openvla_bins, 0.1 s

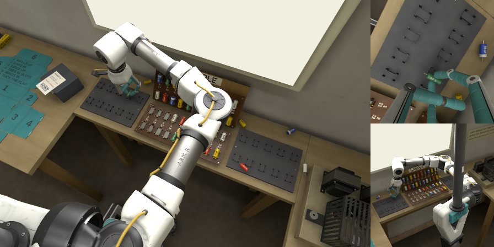R -234 -122 1016, -3 34 94, 39 -86 32, 37, tips 0 53 154, 10 5 200, -10 4 200. Base. Camera 873, -2 -47 -88

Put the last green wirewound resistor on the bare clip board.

140 134 120 127 130 127 33 128 128 128 128 128 128 128 128 128 128 128 128
